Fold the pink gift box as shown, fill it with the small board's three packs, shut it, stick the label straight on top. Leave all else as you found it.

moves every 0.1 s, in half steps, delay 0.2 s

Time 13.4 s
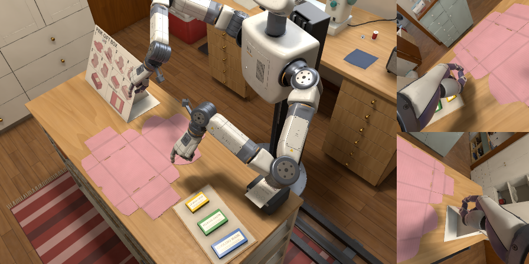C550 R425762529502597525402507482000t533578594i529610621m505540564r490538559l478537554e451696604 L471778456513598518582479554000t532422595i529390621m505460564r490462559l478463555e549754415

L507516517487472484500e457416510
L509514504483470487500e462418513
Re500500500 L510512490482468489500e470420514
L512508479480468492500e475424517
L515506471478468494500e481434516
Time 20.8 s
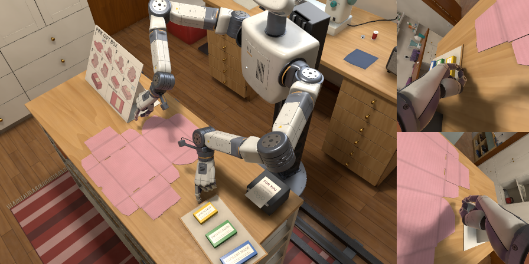C550 R424797529502597525402507482000t533578594i529610621m505540564r490538559l478537554e444712597 L488810436525597498533494594000t532422595i529390621m505460564r490462559l478463555e543725414

L495482507
L487458517
L478432525e486462511
L471422528i501500500
L454440513496504501500
L434470494491510504500
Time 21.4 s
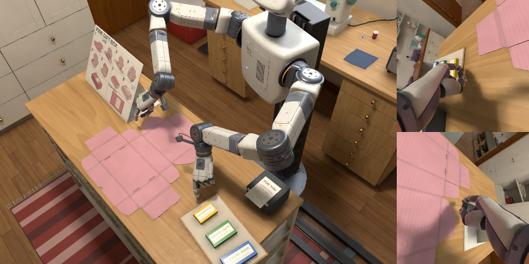C550 R424797528502597525402507482000t533578594i529610621m505540564r490538559l478537554e444712597 L486803438525597499533493594000t532422595i528390621m505460564r490462559l478463555e542722415

L416498475489512506500
L406510467487514507500e455504529
L406516465487514507500e453508531
L406516465485516509500e451514534
L406516465485514509500e455520533
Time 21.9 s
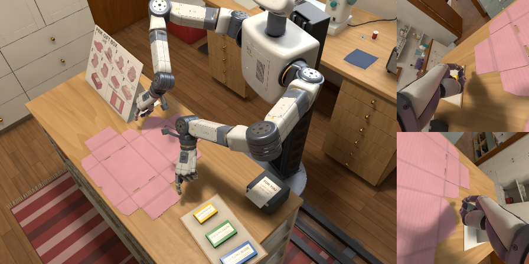C550 R424797529502597525402507482000t533578594i529610621m505540564r490538559l478537554e444712597 L469796436522597490540500592000t532422595i529390621m505460564r490462559l478463555e533719421

L405518463485516509500e456524535
L410516464487514509500e460524534
L416516467487514509500
L430512475489512506500
L447510480491510506500
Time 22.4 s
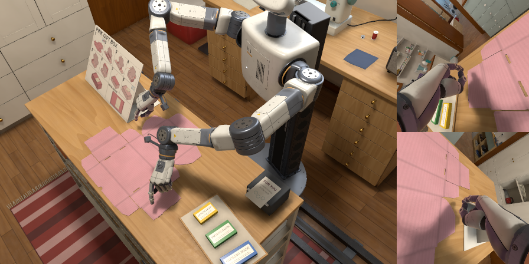C550 R424797529502597525402507482000t533578594i529610621m505540564r490538559l478537554e444712597 L445799427514596477551513585000t532422595i529390621m505460564r490462559l478463555e522723429

L469506488
L489504494
hold
hold
hold
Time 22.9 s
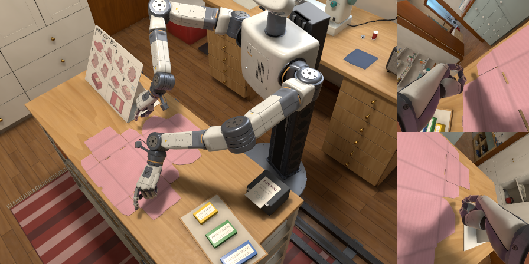C550 R424797529502597525402507482000t533578594i529610621m505540564r490538559l478537554e444712597 L433801423509595471555520581000t532422595i529390621m505460564r490462559l478463555e517728434

R500520500 L500516500
R500540500 L500532500
R500550500 L502542500
R498546500 L500538500e495518507
R500542500 L500534500e492514510
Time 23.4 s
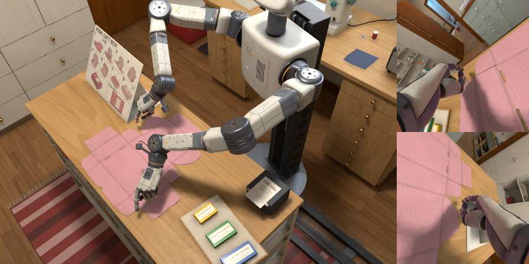C550 R424802529502597525402507482000t533578594i529610621m505540564r490538559l478537554e444715596 L433805422509595470555520581000t532422595i529390621m505460564r490462559l478463555e516729435

R500536502 L500532502
R500522500 L502532500
L500528500
hold
L498508500
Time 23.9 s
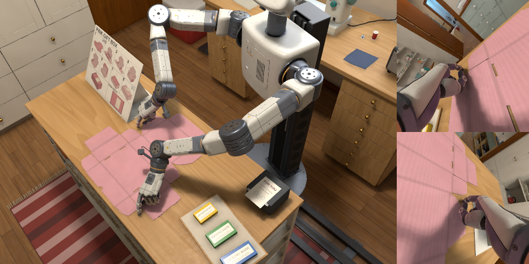C550 R424810528502597525402506482000t533578594i528611621m505540564r490538559l478537554e443720594 L434814422509595470555520581000t532422595i529390621m505460564r490462559l478463555e515734436

hold
Li500502501
Ri501498500
R503506493 L499504506502500498500i501502501
R508504476 L499504516i501503501
R513504461i502497501e499500462 L501502526504500497500i501503501e496510503
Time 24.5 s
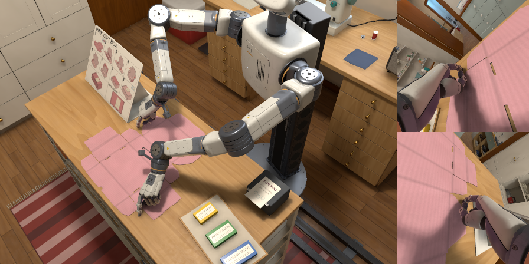C550 R424810528501597525402506482000t533578594i528611621m505540564r490538559l478537554e443720594 L434815423508595470555521581000t532422595i528389621m505460564r490462559l478463555e515735437

R516504454e500500455 L502502530e502514500
R514504465i503498501e500500467 L503502524504500497500i501504501
R508504480i503496502
R496504489i503496502 L500504498i501504501
R484504479502496498500 L502506481500502498500i501504501
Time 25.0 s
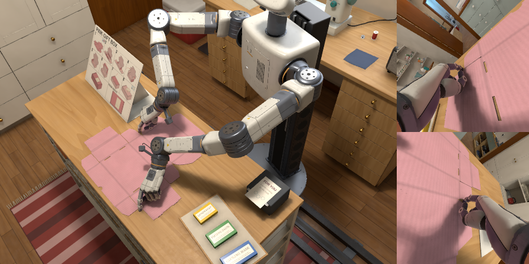C550 R427810520501597525402506482000t533578594i528611620m505540564r490538559l478537554e443720586 L434814428509595471555519581000t532422595i529389621m505460564r490462559l478463555e515737437

R472506461500492498500 L505506464500504500500
R461508446500490498500 L506508448498506500500i500504501
R451510438500490502500i504501500e504512456 L508510437498506500500
R446514433499488506500e506516446 L510510435498506500500i499504502
R442516432498488511500e508518446 L512510437498508500500
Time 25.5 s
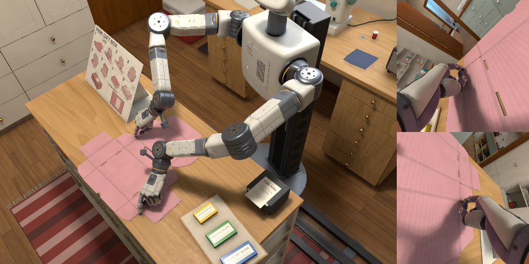C550 R421810513499597525403505478000t533578594i528607623m505540564r490538559l478537554e443722581 L435814421507595469557521579000t532422595i530392621m505460564r490462559l478463555e517737435

R438516432496488511500e508524448 L515508440500508500500i499503502
R433516436496486511500i503501499e509528449 L517508450500508500500i499501501
R429516438496486511500e509532453 L521508459502506498500
R426518443496488513500i502502499e511534453 L525508473502506498500i500501500
R423516448496488513500i502502499e513544461 L530506488504506497500i500501500
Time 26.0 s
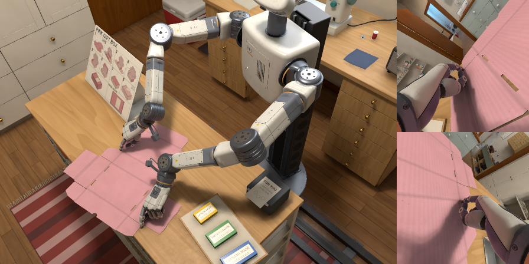C550 R405812497487597521405494469000t533578594i529608622m505540564r490538559l478537554e445726568 L438815408503594467562524575000t532422595i529391622m505460564r490462559l478463555e524737428

R418516457496488511500i502502499e513552471 L535504512505508495500
R414514468496488511500 L539500535507508493500i500504501
R418512475496488511500i501500500 L544496559508508490500i500505502
R431512479496488509500 L548496572510508490500
R446510476497488507500 L553494573512508488500e519480484
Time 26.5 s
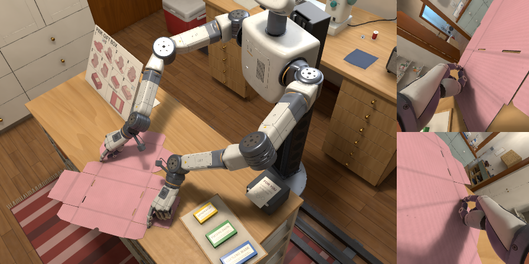C550 R385814486475595516410483460000t533578594i531611621m505540564r490538559l478537554e448736559 L446815410504595469567520571000t532422595i528388620m505460564r490462559l478463555e531733422

R464508470497488505500i500498501 L558496568512506488500i501505502e522474486
R481506463498488502500i500498501 L565496565512506488500
R496504456500488500500i500497501 L571496562511508486500
R507504450502488500500i500497501 L574494559511508486500
R518504448500488498500 L576496557511508486500e530484484
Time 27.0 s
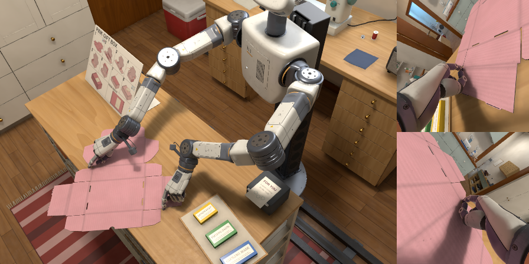C550 R375815479469594510415477452000t533578594i529612621m505540564r490538559l478537554e452744551 L461813427510597477572509569000t532422595i528389621m505460564r490462559l478463555e536729418

R527504448500488498500 L574496557511508486500i501505502e526486487
R531504449500488500500i501497501 L573496559511508486500e522488490
R534504453502488500500 L565498565510506488500i501505501e509494496
R533504461502488500500i502497501e512512490 L559500572506508491500e494496503
R526504477502488498500 L544504579503508493500e476500511
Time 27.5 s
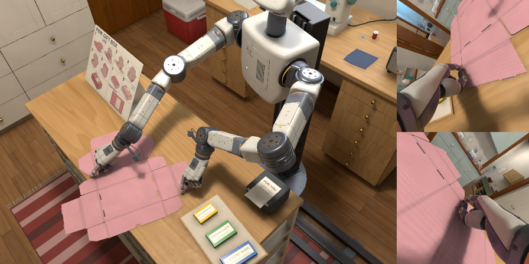C550 R380815466468594507420477445000t533578594i528611621m505540564r490538559l478537554e458748542 L479810442518597483577497564000t532422595i529389621m505460564r490462559l478463555e543725414

R517506493500488498500i502497501 L531504588501508496500i501505501
R509504502500488498500 L518506592501508496500i501505502
R503504504500488498500 L506504593501508496500i501505502
R500504500502488500500i501496502 L497504592503508495500e433512545
R499504494502488500500i501495502 L491506591504508497500e431514554
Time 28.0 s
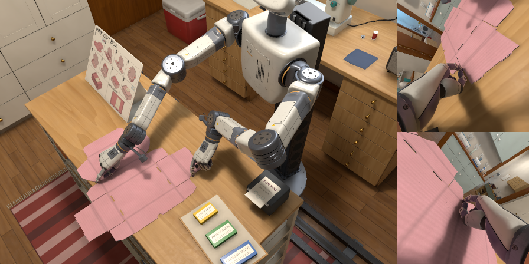C550 R384815463467594504425477437000t533578594i529611621m505540564r490538559l478537554e457748544 L487810462518597483581495559000t532422595i528390621m505460564r490462559l478463555e537726417

R500504490502488500500 L485506592502510498500i502503501e431512556
R504506487502486498500 L481506591501510496500i503503501
R511506492502486498500i501497501 L481504591501508496500
R515506501502488498500 L485506592503508495500
R520506508502488498500 L487506592502508498500i504503501e446516569
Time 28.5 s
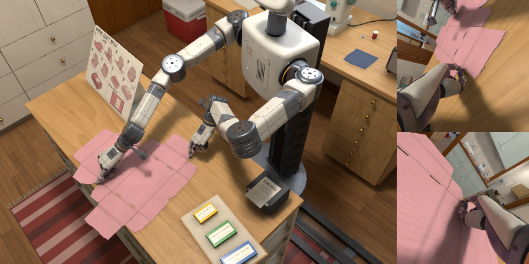C550 R384815461467594501432477430000t533578594i529609622m505540564r490538559l478537554e457749545 L484810484517597482584495554000t532422595i527391622m505460564r490462559l478463555e520729430

R523504512502488498500 L488506594502510498500e449512573
R527504515502488498500 L485504592501510496500
R531504514504488497500i501495502 L485504590503510495500
R537502513506488497500 L488504584503508495500e471532563
R541502511505490495500i501494502 L494506574502508498500e481550550
